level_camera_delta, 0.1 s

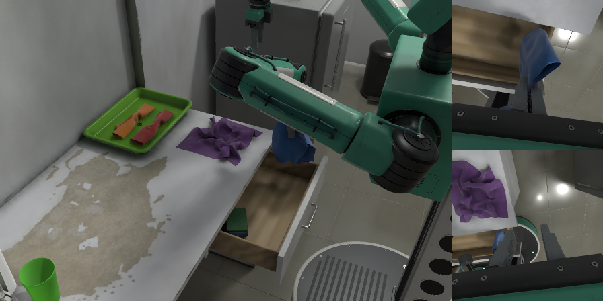R 109 651 1404, 1 100 0, 41 0 91, 40. L 219 862 1177, 11 99 -5, 40 0 92, 3. Base. Camera 1692, 0 62 78, 100 -1 0

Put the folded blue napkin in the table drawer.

R500500500 L505531505500500500501 B500500500
